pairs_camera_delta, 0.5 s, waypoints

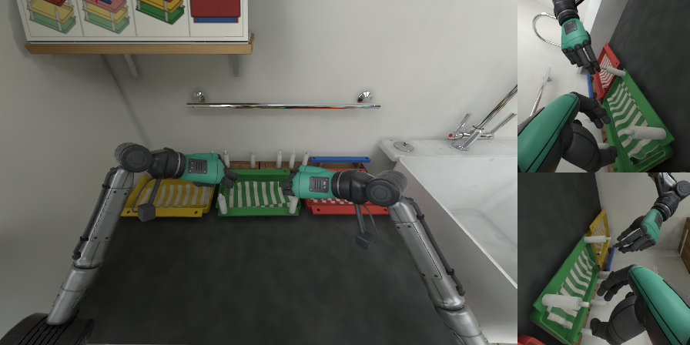R 109 44 495, -6 5 100, -100 -7 -5, 35, tips 15 22 124, 24 72 125, 7 71 125, -10 40 66, -21 39 60. L -111 32 498, 9 29 95, -99 10 6, 35, tips 14 -22 124, 24 -71 125, 7 -71 125, -10 -40 66, -21 -39 59. Base. Head 0 33. Camera 510, 0 -73 -69

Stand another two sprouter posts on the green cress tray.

R: position x=-16 y=-96 z=+100 rotation rx=+1.0 ry=+2.3 rz=-2.6 grip=-1 thumb thumb_x=+0 thumb_y=+0 thumb_z=+0 index index_x=+0 index_y=+0 index_z=-1 middle middle_x=+0 middle_y=+0 middle_z=+0 ring ring_x=+0 ring_y=+0 ring_z=+0 little little_x=+0 little_y=+0 little_z=+0 | L: position x=+73 y=-87 z=+98 rotation rx=+12.0 ry=-2.6 rz=+3.6 grip=-1 thumb thumb_x=+0 thumb_y=-1 thumb_z=-1 index index_x=+0 index_y=+0 index_z=+0 middle middle_x=+0 middle_y=+0 middle_z=+0 ring ring_x=+0 ring_y=+0 ring_z=+0 little little_x=+0 little_y=+0 little_z=+0
